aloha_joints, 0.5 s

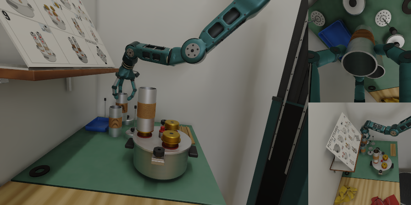R joints 20 36 61 -25 -62 -131, 609 -223 177, 13 3 -99, -48 88 -4, 55, tips 0 -35 152, 32 19 152, -30 17 152. Torso joints 826. Base. Camera 422 568 341, 2 -97 -22, -100 -4 7
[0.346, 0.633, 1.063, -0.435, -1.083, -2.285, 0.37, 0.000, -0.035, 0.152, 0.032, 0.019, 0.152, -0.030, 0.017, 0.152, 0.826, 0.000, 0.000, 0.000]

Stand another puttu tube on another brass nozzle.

[0.359, 0.437, 1.646, -0.241, -1.397, -2.625, 0.27, 0.000, -0.027, 0.150, 0.020, 0.012, 0.149, -0.018, 0.011, 0.149, 0.826, 0.000, 0.000, 0.000]
